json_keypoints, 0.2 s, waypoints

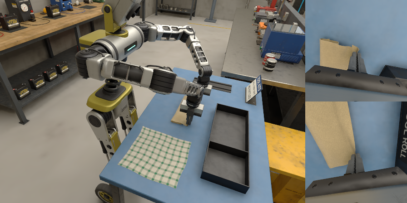R 435 30 18, -1 0 -100, 100 4 -1, 2. L 440 241 16, 0 1 -100, 100 4 0, 2. Base. Camera 543 -762 719, -30 74 -60, 91 40 4
{"right": {"points": [435.5, 30.4, 137.5, 423.5, 30.0, 17.6, 445.8, 31.0, 17.5]}, "left": {"points": [439.5, 240.0, 136.1, 450.8, 241.1, 16.2, 428.5, 240.3, 16.1]}, "base": [0.0, 0.0, 0.000]}

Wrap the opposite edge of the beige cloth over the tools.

{"right": {"points": [444.4, 30.0, 135.5, 421.9, 29.2, 15.7, 465.3, 30.9, 15.4]}, "left": {"points": [450.4, 240.6, 136.1, 470.2, 241.7, 16.2, 430.7, 240.4, 16.1]}}
